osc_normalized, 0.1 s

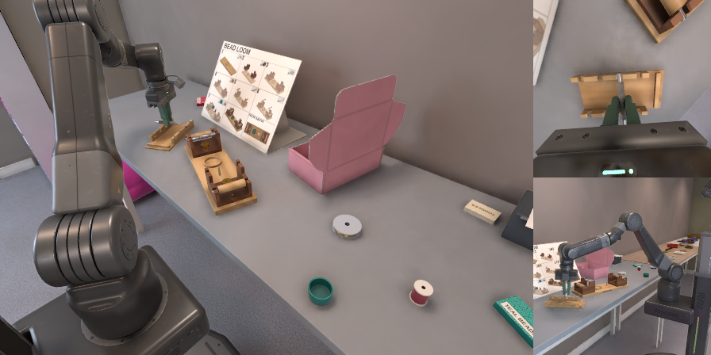R 460 509 68, 0 0 -100, -85 -53 0, 11. Base. Camera 54 -440 514, 55 59 -59, 72 -70 -3

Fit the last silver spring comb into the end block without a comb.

[0.013, -0.121, 0.089, 0.003, -0.001, 0.057, 0.86, 0.000, 0.000, 0.000]
